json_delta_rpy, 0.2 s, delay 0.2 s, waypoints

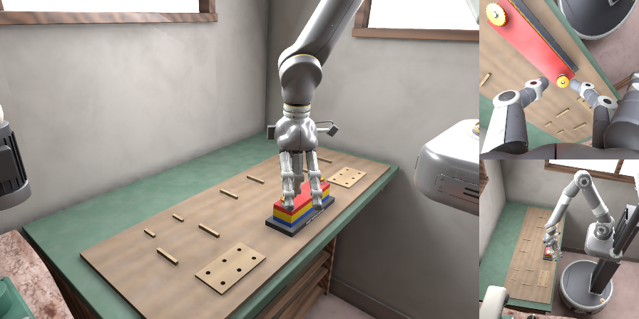R 439 121 134, 0 0 -100, -77 64 0, 40, tips 0 -33 176, 30 124 157, 0 30 178, -30 124 157. Base. Camera -1 708 516, 67 -62 -40, -68 -73 0

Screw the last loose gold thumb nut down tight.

{"arm": {"position": {"x": -1.6, "y": 15.1, "z": -21.9}, "rotation": {"roll": -0.1, "pitch": 0.2, "yaw": 29.3}, "thumb": {"thumb_x": 0.0, "thumb_y": 0.1, "thumb_z": 0.1}, "index": {"index_x": 0.0, "index_y": -1.3, "index_z": 1.4}, "middle": {"middle_x": 0.0, "middle_y": 0.1, "middle_z": -0.1}, "ring": {"ring_x": 0.0, "ring_y": 0.0, "ring_z": -0.1}}}
